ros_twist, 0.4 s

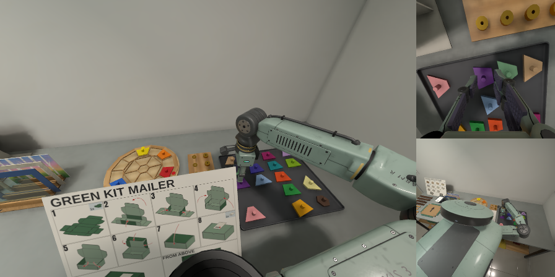R 612 -69 871, 0 1 -100, 100 9 0, 34. Base. Camera 240 10 1352, 76 10 -64, 12 -99 0

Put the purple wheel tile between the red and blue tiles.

twist: {linear: {x: -0.007, y: -0.025, z: -0.018}, angular: {x: -0.01, y: 0.00, z: 0.03}}
gripper: {position: 0.034}
cmd_vel: {linear: {x: 0.000, y: 0.000}, angular: {z: 0.000}}
